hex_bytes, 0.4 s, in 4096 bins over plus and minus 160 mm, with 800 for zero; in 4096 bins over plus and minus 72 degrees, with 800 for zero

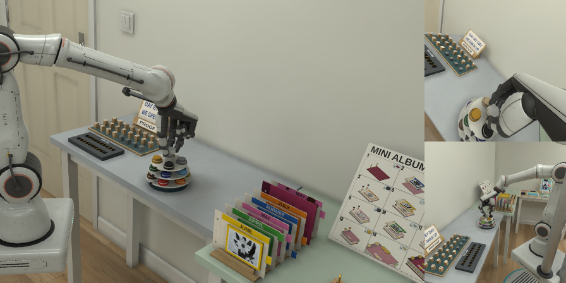R -85 666 1430, -1 100 0, 44 1 90, 27, tips 22 42 176, 34 90 178, 9 91 178, -14 58 86, -30 57 77. Base. Camera 1595, 3 40 91, 100 -8 0

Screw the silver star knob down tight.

80C803800802800A4CE998008008008008008008008008008028087D97F980C7DF800800800
